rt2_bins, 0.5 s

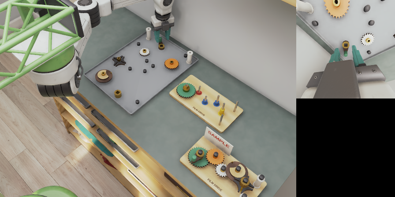R 924 123 896, 0 0 -100, -90 43 0, 41. Base. Camera 87 -632 1916, 42 43 -80, 70 -71 -2

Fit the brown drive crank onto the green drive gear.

0 129 130 122 127 129 124 145 128 128 128
